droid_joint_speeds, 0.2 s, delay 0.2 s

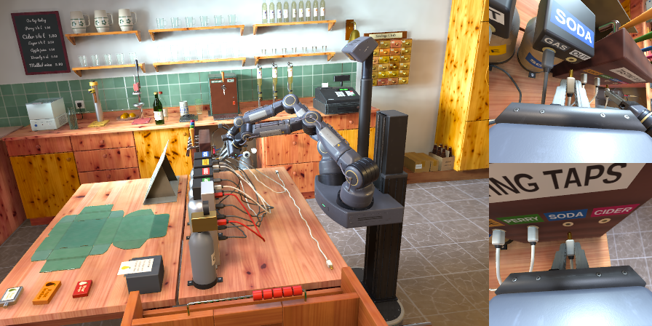R joints 43 39 28 67 -27 39 -18, 636 -491 167, 57 0 -82, 0 -100 0, 15. L joints -64 78 -67 58 75 41 12, 633 -238 225, 57 -47 -68, 0 -82 57, 15. Torso joints 496. Base. Camera 684 1579 823, -9 -94 -33, -99 11 -5

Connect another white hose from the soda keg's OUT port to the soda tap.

[-0.01, -0.01, 0.00, 0.01, 0.00, 0.00, 0.01, 1.00, 0.00, 0.00, 0.00, 0.01, 0.00, 0.00, -0.01, 1.00, 0.000, 0.000, 0.000, 0.00]
